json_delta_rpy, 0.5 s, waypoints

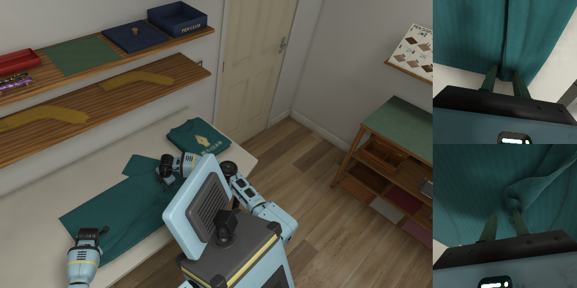R 682 -149 26, 14 0 -99, -99 3 -14, 34. L 580 335 24, 14 -1 -99, -99 5 -14, 33. Base. Camera -223 520 1456, 46 -55 -70, -71 -70 8

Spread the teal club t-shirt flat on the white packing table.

{"right": {"position": {"x": 67.5, "y": -2.1, "z": 11.3}, "rotation": {"roll": -0.3, "pitch": -14.1, "yaw": 0.0}}, "left": {"position": {"x": 57.4, "y": -2.6, "z": 12.8}, "rotation": {"roll": -0.8, "pitch": -13.8, "yaw": 0.0}}, "base": {"forward": 0.2, "left": -0.1, "turn_left": 0.0}}
